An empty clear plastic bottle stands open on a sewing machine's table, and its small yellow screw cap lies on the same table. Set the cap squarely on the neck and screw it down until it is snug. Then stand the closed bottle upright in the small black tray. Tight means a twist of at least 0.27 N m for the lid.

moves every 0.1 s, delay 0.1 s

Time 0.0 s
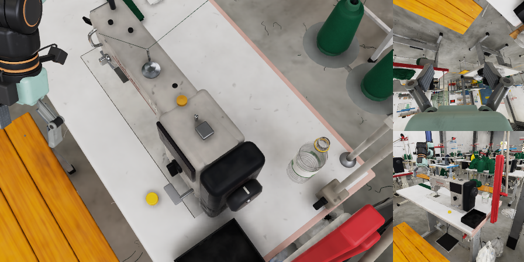C568 R425658312487585449593492464096e447620416

hold
B504497500
B513491500
B526482500
B537474500
B546467500
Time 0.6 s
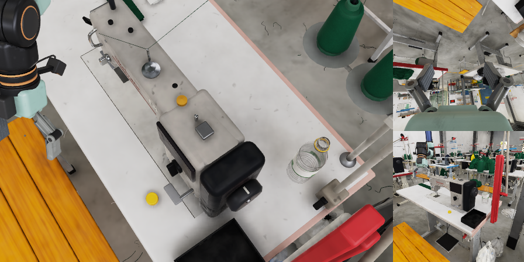C568 R425658306487585449593492464096e447620410

B548466500
B545468500
B540472500
B530479500
B516489500
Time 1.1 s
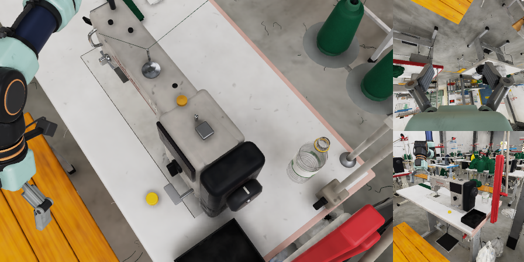C568 R426658275487585449593492464096e447620381

hold
hold
hold
hold
hold
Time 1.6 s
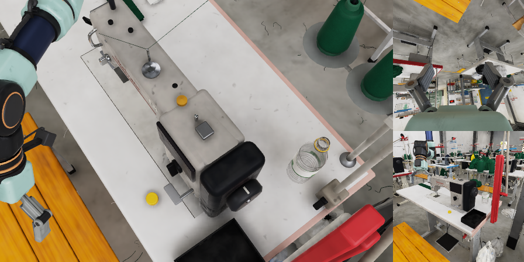C568 R426658273487585449593492464096e448620377

R500501500
R500505500e500505500
R500512500e500513500
R500518500e500519500
R500518500e500519500
R500511500e500512500
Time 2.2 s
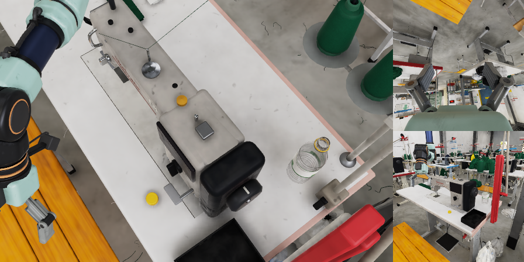C568 R426664272487585449593492464096e448624377

hold
hold
hold
hold
R506508504501503497460
R514516508502507494460
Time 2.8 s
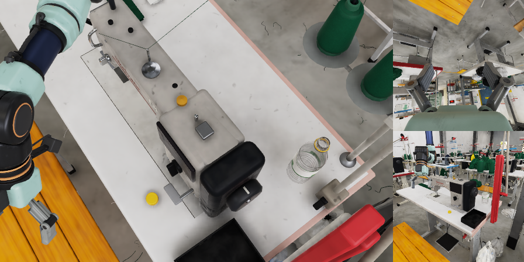C568 R426666272487585449593492464096e447627377

R523525514504510491460
R528531517505513489463
R530534519505515489500
R531535519506515489500
R532536520507516489500
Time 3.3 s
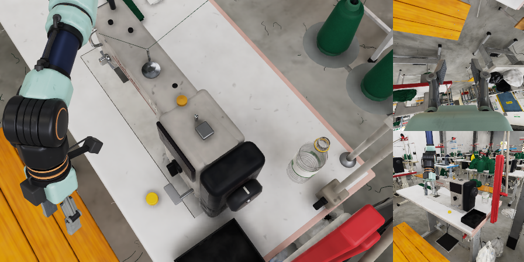C568 R439681280492590458580481443052e448628381

R532535519508516489500
R532534519509516490500
R531532519511516491500
R529530518512516493500
R528530517513516494500
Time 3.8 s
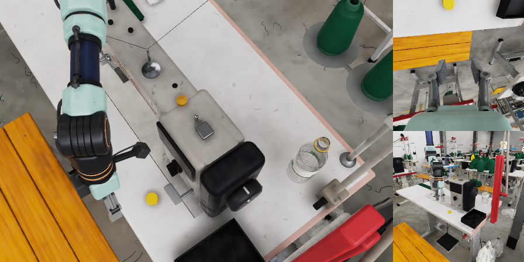C568 R454697289497596473559480422052e448628380

R528530517514516495500
R526527516513514496500
R524525515511512498500
R520523513509509499500
R513520509
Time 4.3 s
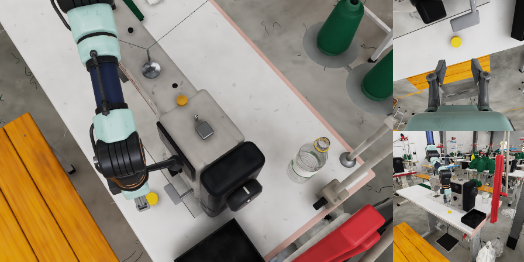C568 R468712298500600495535495406052e451627371

R506515504502502499500
R502509502
hold
hold
hold
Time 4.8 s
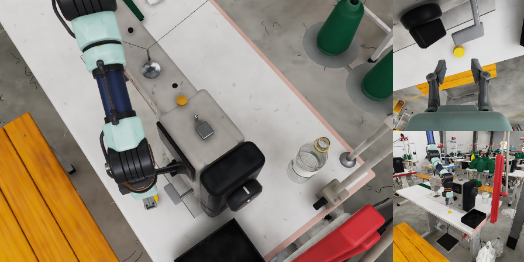C568 R471719300500600500530500405052e453626366

R501511500
R503523500
R503526499500500501500
R502524499
R500520500
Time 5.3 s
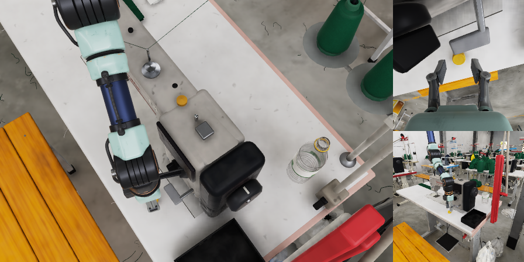C568 R472726300500600500530500405052e454625361

R500515500
R499508500
hold
hold
R500500501500500500460
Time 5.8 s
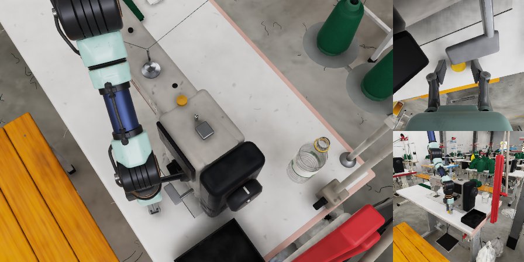C568 R472733300499600500530500405052e456623354

R500500500500500500460
R500500500500500500460
R500500500500500500460
R500500500500500500466
hold
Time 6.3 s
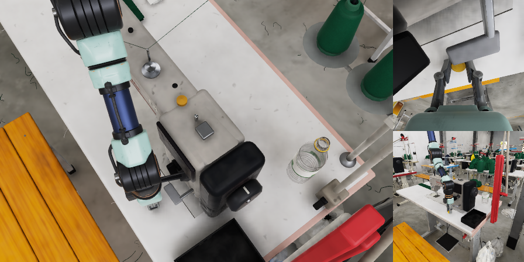C568 R472733300499600500530500405031e456623354

hold
hold
R499487498499499499500
R498473494498498498500
R494462489496494496500
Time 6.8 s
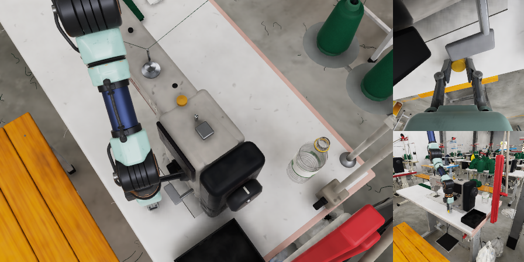C568 R472729300500600499531499405030e456624356

R493456482494491494500
R496452481492488494500
R503450483490485495500
R511450488489484497500
R517449493488483498500
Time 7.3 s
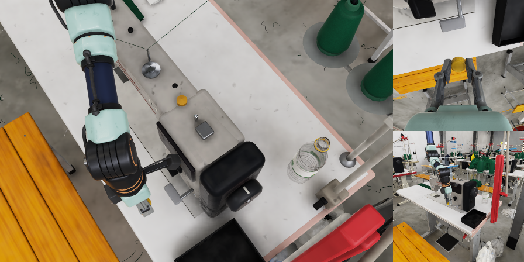C568 R471708292510599488546485412030e450627371

R523448497489483499500
R527450500490483501500
R530450501491483502500
R532451502492482502500
R534453503493481502500
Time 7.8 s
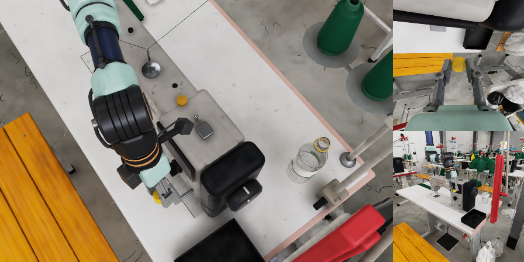C568 R482681291515595473569470434030e449628379

R539456505494480503500
R545463508495479504500
R550471511496478505500
R553481515498478505500
R555490517500479506500
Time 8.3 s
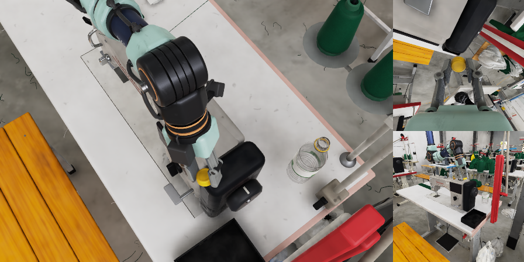C568 R506660295519593469591471470030e452627375

R557497519501479506500
R556502521502480507500
R554505521504480508500
R553507520505480508500
R551510520505480508500
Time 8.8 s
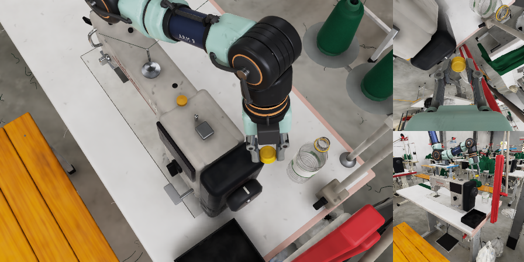C568 R534660305516596478599484503030e466625366

R551512521506480508500
R549514520507481508500
R544515518508482508500
R539517516508483508500
R531516512507486506500
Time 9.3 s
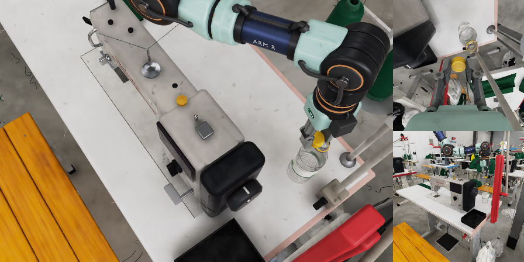C568 R556666314506599492595497532030e487615358

R521516509505490503500
R512513506503494501500
R505508503
R502502501500499500500
hold
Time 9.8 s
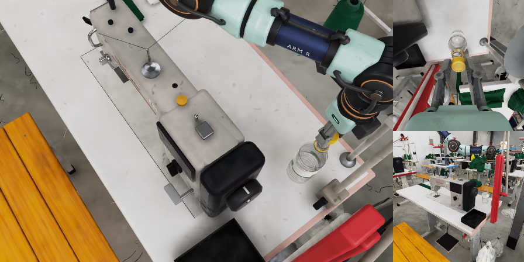C568 R566673318500600500588500547030e499607354

hold
R499507499
R498514499
R498515499
R499512499500500500500
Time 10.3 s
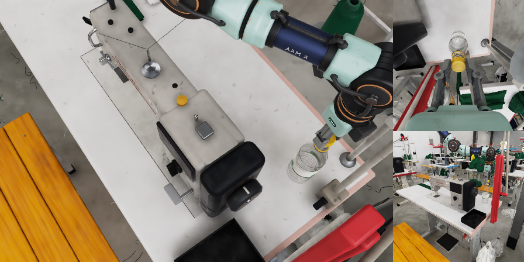C568 R566677318500600500588500547030e499607354

R500510500
R500509500
R500506500
hold
hold
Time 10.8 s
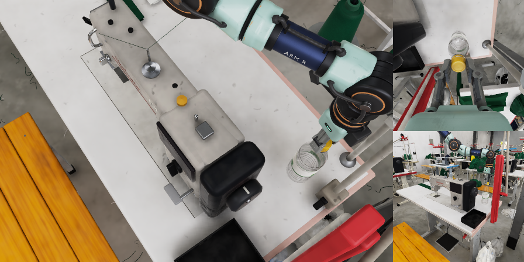C568 R565681318500600500588500547030e500606353

hold
R498503501
R497505502500502500500
R497506502500512501500
R498506501500524501500
R497506501500539500500
R497506501500551500500
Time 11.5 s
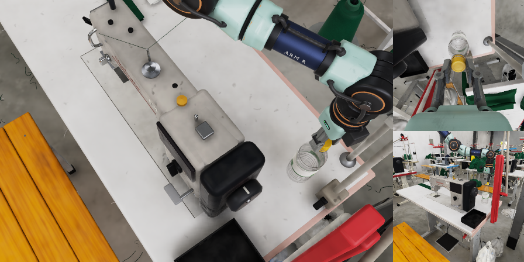C568 R565681318500600500595500532030e500606353

R497506501500557500500
R498506501500559500500
R497506501500559500500
R498506501500559500500
R498506501500560500500
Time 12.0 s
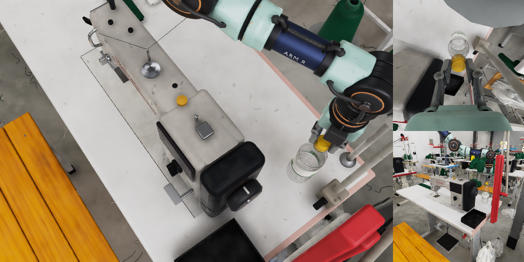C568 R565682318500600500585500448030e500606353

R498506501500560500500
R498506501500559500500
R498505501499559500500
R498506501499558500500
R498506501499558500500
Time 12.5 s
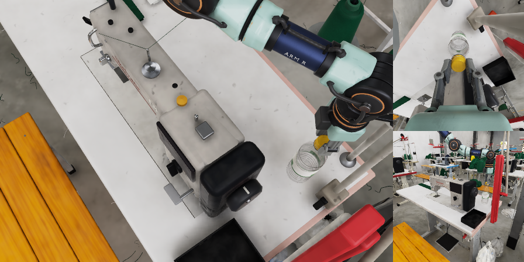C568 R565682318500600500486500401030e500606353

R497506500500558500500
R497506500499558500500
R497506500499559501500
R498506501499558501500
R497506501499557501500
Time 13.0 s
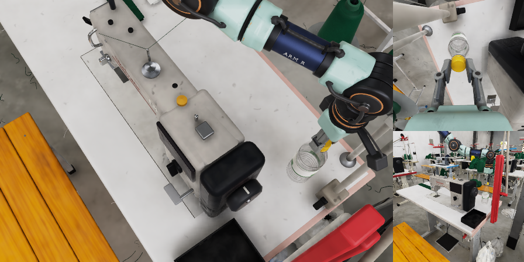C568 R565682318500600501407500462030e500606353

R497506501500552501500
R497506501500534501500
hold
hold
hold
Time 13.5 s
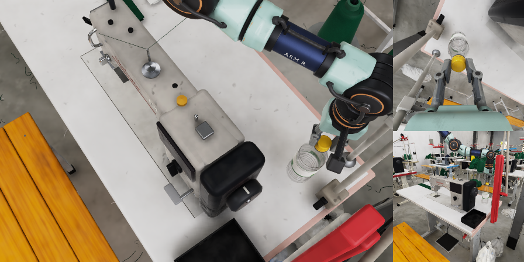C568 R565682318500600501405500531030e500606353

R499499500500500500500
R500498501500497500500
R501498500499479500500
R501499500499459500500
R500500500500450500500
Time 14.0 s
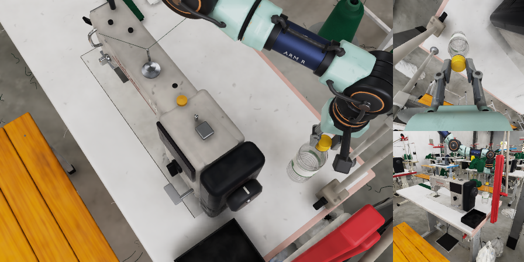C568 R565682318500600500402500519030e500606353

R500500500500448500500
R500499500500448500500
R500500500500451501500
R500500500500468501500
hold
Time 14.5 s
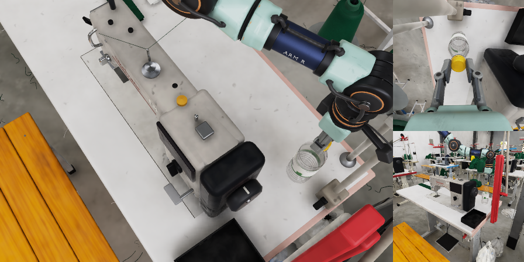C568 R565682318500600500430500429030e500606354

R500500500500498500500
hold
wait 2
R499501501
R496504502
R495506503501500500500
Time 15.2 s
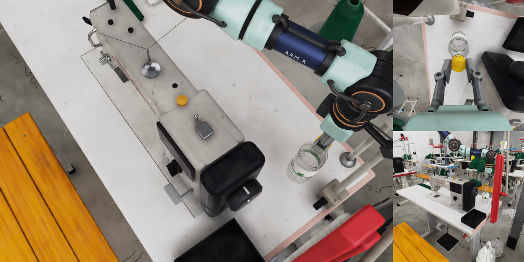C568 R565682318500600500433500426030e500606354

R495508502
R495511503501505501500
R495514503501516501500
R495516504500525501500
R494517504500530501500
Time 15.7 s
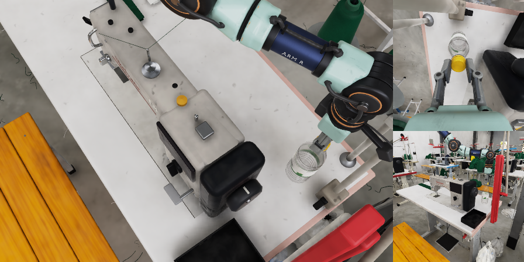C568 R565682318500600500426500432030e499606354

R493518504500532501500
R492518504501532501500
R492518505501532500500
R492518505501533500500
R492517504501532501500
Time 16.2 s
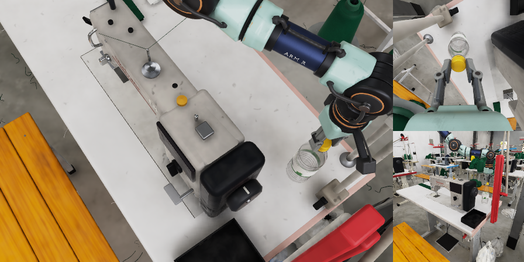C568 R566682318500600500402500481030e499606354

R492517504501533502500
R491518504501527502500
R490518505501516502500
hold
hold
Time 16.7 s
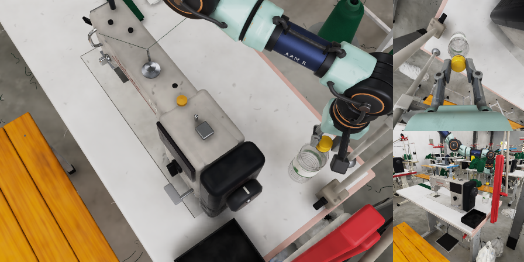C568 R566682318501600500403501525030e499606353

hold
R498500501501500501500
R499499500500500500511
R502500499500500500500
hold
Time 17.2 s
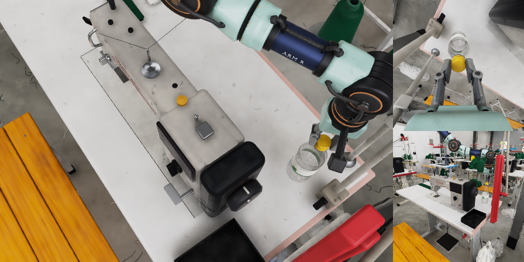C568 R565682318501600500404501526032e499606353

hold
R499499500500498500500
R500498500500487500500
R500496500500475500500
R500495500500464500500
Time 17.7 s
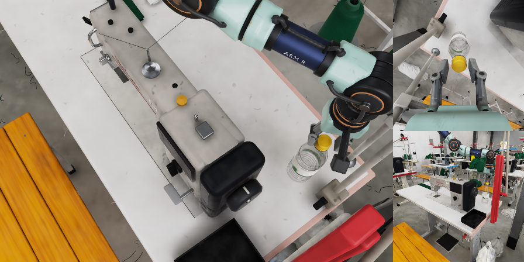C568 R566682318500600500402500519042e500606353

R499494500500459500500
R500495500500461500500
R500495500500464500500
R500496500500470501500
R500497500500478501475
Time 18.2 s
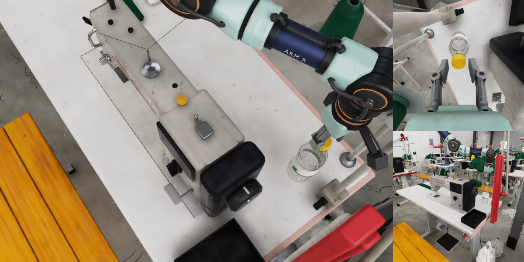C568 R566679318501600500408501460041e499606354

R500499500500487500500
R500500500
hold
hold
hold
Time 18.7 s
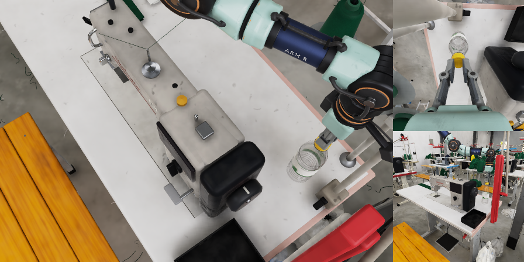C568 R566678318500600500423500436016e499606354

hold
R500503500
R499506500
R497508501
R496509502500500501500
R496510503
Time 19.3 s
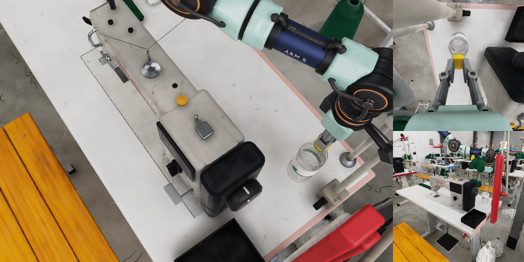C568 R566679318501600500423501437017e499606354

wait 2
R495510503
R494513503
R493515504501500501500
R492517504
R491518505501502502497
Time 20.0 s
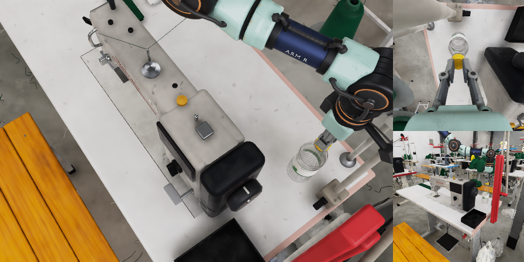C568 R566679318500600500423500437017e499606354

R491519505501509502509
R491519505500517501500
R491519505500522501500
R491520505501523501500
R491520505501523502500
